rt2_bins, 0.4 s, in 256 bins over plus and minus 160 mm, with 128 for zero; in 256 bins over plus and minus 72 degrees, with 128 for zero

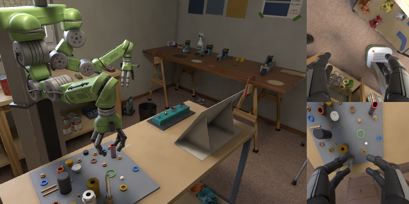R 512 -433 222, 0 1 -100, 77 64 1, 43, tips 18 -31 147, 18 28 147, -18 28 147, -18 -28 147. L 345 401 167, 0 0 -100, 0 -100 0, 126, tips 18 74 147, 18 -74 147, -18 -74 147, -18 74 147. Base. Camera 777 -1077 751, -14 89 -44, 98 17 2

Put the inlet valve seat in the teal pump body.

0 102 46 105 128 128 103 190 128 134 128 128 129 128 128 129 128 128 127 128 128 128 128 128 128 128 0 128 128 128 128 128 128 128 128 128 128 128 128 128 128 128
